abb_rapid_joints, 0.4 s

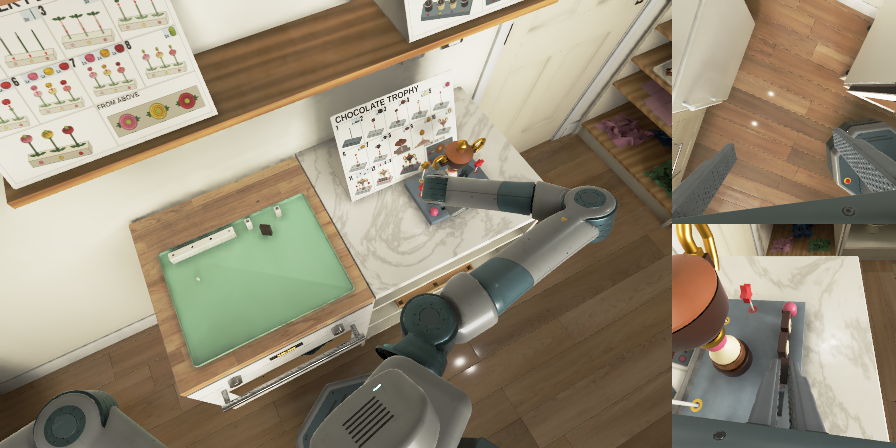R joints 80 120 -103 129 -132 91 -38, 151 -750 946, -21 -58 -79, -83 53 -17, 11. L joints 100 -7 90 91 81 91 95, 560 554 1072, 0 0 -100, 0 -100 0, 128. Torso joints 732. Base. Camera 119 8 2063, 25 -38 -89, -85 -52 -2
T_ROB_R: MoveAbsJ [80.0,119.6,-103.1,129.3,-132.4,91.4,-38.2], vmax, fine, tool0;
T_ROB_R: g_MoveTo 10.9;
T_ROB_L: MoveAbsJ [99.6,-6.5,89.7,91.0,80.5,91.2,95.3], vmax, fine, tool0;
T_ROB_L: g_MoveTo 128.0;
Set_torso [731.6];
Set_base [0.0,0.0,0.0];

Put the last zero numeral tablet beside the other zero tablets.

T_ROB_R: MoveAbsJ [80.8,118.5,-102.8,125.8,-127.7,91.1,-42.6], vmax, fine, tool0;
T_ROB_R: g_MoveTo 7.7;
T_ROB_L: MoveAbsJ [99.4,-6.5,89.8,91.1,80.7,91.1,95.3], vmax, fine, tool0;
Set_torso [733.6];
Set_base [0.1,0.0,0.0];
